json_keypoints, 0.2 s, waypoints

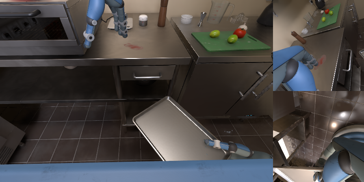R 299 -336 646, 34 91 21, 9 19 -98, 0, tips 27 64 197, 37 88 200, 7 90 197, -21 89 193. L 619 109 1005, 6 16 -99, -71 70 7, 154, tips 27 18 196, 37 -167 198, 7 -168 200, -22 -169 194. Camera 97 -4 1221, 69 -1 -73, -2 -100 0
{"right": {"points": [257.3, -445.8, 621.1, 297.8, -338.0, 656.2, 299.5, -334.2, 636.6], "thumb": [27.2, 63.8, 197.1], "index": [37.3, 87.7, 199.8], "middle": [7.5, 89.5, 196.6], "ring": [-21.4, 89.3, 192.6]}, "left": {"points": [611.7, 89.5, 1123.6, 556.7, 169.2, 1011.6, 680.7, 48.3, 999.2], "thumb": [26.7, 17.7, 196.2], "index": [37.1, -167.1, 198.5], "middle": [7.0, -167.8, 199.5], "ring": [-22.0, -168.6, 193.6]}}

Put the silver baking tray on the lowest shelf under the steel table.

{"right": {"points": [257.1, -444.7, 610.5, 297.5, -338.0, 649.1, 299.4, -333.6, 629.7], "thumb": [30.1, 87.4, 188.5], "index": [36.4, 68.3, 192.4], "middle": [7.6, 84.7, 194.6], "ring": [-20.9, 84.7, 190.8]}, "left": {"points": [611.8, 89.6, 1115.4, 556.9, 169.2, 1003.2, 680.9, 48.4, 991.0], "thumb": [26.7, 17.9, 196.7], "middle": [7.0, -167.7, 199.6], "ring": [-22.1, -168.6, 193.6]}}
